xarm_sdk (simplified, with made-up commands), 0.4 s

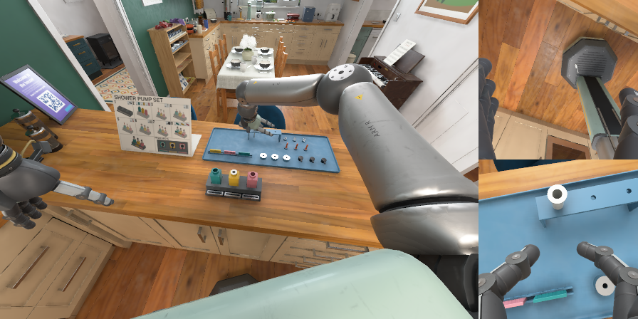R 776 -229 1076, 50 -27 -82, -45 -89 2, 39, tips 0 -29 145, 23 102 129, 0 27 146, -23 102 129. L 376 331 1239, 0 0 -100, 0 -100 0, 126, tips 0 76 145, 23 -74 147, 0 -74 147, -23 -74 147. Base. Camera 133 -16 1589, 65 -14 -75, -22 -98 0
right.set_servo_cartesian([776.0, -228.6, 1076.2, 178.3, -34.5, -25.8])
right.set_gripper_position(260)
right.move_thumb(0.0, -29.0, 144.7)
right.move_index(23.0, 102.1, 129.4)
right.move_middle(0.0, 27.3, 146.3)
right.move_ring(-23.0, 102.4, 129.4)
left.set_servo_cartesian([376.3, 331.1, 1239.1, -179.9, -0.1, 0.0])
left.set_gripper_position(850)
left.move_thumb(0.0, 75.7, 144.9)
left.move_index(23.0, -74.1, 146.5)
left.move_middle(0.0, -74.1, 146.5)
left.move_ring(-23.0, -74.1, 146.5)
base.move(0.0, 0.0, 0.0)

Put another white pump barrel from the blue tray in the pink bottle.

right.set_servo_cartesian([837.0, -263.5, 1072.1, 178.4, -34.9, -24.6])
right.move_thumb(0.0, -29.4, 144.7)
right.move_index(23.0, 102.3, 129.8)
right.move_middle(0.0, 27.4, 146.3)
right.move_ring(-23.0, 102.6, 129.7)
left.set_servo_cartesian([376.2, 331.0, 1238.8, -179.9, -0.1, 0.0])
base.move(0.0, -0.2, 0.0)
